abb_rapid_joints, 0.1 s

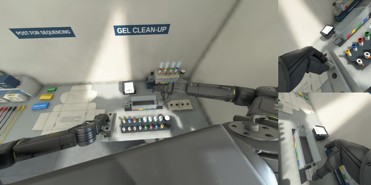R joints 41 73 -72 125 38 -43 40, 421 -231 981, 0 0 -100, 89 45 0, 81, tips 13 -11 103, 20 89 104, 5 90 105, -9 33 56, -18 33 50. L joints 47 57 -97 139 5 -73 82, 326 136 954, -2 1 -100, -97 24 2, 1, tips 13 -33 104, 20 -47 105, 6 -48 105, -8 -33 50, -18 -34 45. Torso joints 872. Base. Head -14 56. Camera 121 -17 1530, 54 -13 -83, -24 -97 0
T_ROB_R: MoveAbsJ [41.3,72.5,-72.2,124.7,38.0,-43.1,39.6], vmax, fine, tool0;
T_ROB_R: g_MoveTo 80.6;
T_ROB_R: Set_thumb [12.7,-10.6,103.2];
T_ROB_R: Set_index [19.7,89.0,104.3];
T_ROB_R: Set_middle [5.4,89.6,105.3];
T_ROB_R: Set_ring [-8.6,33.3,56.0];
T_ROB_R: Set_little [-18.1,32.7,50.2];
T_ROB_L: MoveAbsJ [46.7,57.4,-97.2,139.3,5.2,-73.5,81.5], vmax, fine, tool0;
T_ROB_L: g_MoveTo 1.3;
T_ROB_L: Set_thumb [12.6,-33.4,104.3];
T_ROB_L: Set_index [19.8,-47.1,105.4];
T_ROB_L: Set_middle [5.5,-47.5,105.4];
T_ROB_L: Set_ring [-8.2,-33.4,50.0];
T_ROB_L: Set_little [-17.9,-33.6,45.1];
Set_torso [872.4];
Set_base [0.0,0.0,0.0];
Set_head [-14.0,56.0];

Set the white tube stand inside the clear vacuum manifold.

T_ROB_R: MoveAbsJ [41.3,72.5,-72.2,124.7,38.0,-43.0,39.5], vmax, fine, tool0;
T_ROB_R: Set_thumb [12.5,-10.3,103.3];
T_ROB_R: Set_index [19.3,89.0,104.3];
T_ROB_R: Set_ring [-8.7,33.3,55.8];
T_ROB_R: Set_little [-17.8,32.9,50.5];
T_ROB_L: MoveAbsJ [54.1,53.1,-95.8,138.5,18.8,-72.6,70.5], vmax, fine, tool0;
T_ROB_L: g_MoveTo 0.0;
T_ROB_L: Set_thumb [13.7,-46.9,98.9];
T_ROB_L: Set_index [18.8,-40.5,103.3];
T_ROB_L: Set_middle [4.7,-41.1,102.4];
T_ROB_L: Set_ring [-8.2,-34.0,48.4];
T_ROB_L: Set_little [-17.8,-34.2,43.6];
